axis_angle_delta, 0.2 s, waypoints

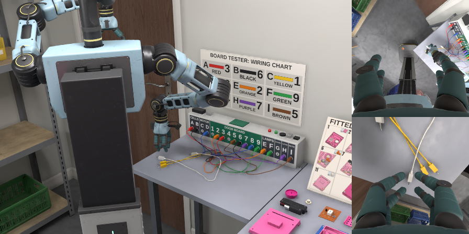R 319 -223 66, 0 0 -100, -93 37 0, 17, tips 18 -17 131, 19 16 131, -19 16 131, -19 -17 131. L 411 -31 530, 0 0 -100, 0 -100 0, 112, tips 19 66 131, 19 -66 131, -19 -66 131, -19 66 131. Base. Camera -1314 -152 936, 91 -8 -40, -11 -99 -5

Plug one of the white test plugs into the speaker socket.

right position: -0.4 -0.9 -3.2; rotation: 0.74 -0.51 -0.43 0.4; gripper: 1.8; thumb: 0.0 0.0 0.0; index: 0.0 0.1 0.0; middle: 0.0 0.0 0.0; ring: 0.0 0.0 0.1
left position: 0.0 0.0 0.0
base: 0.0 0.0 0.0
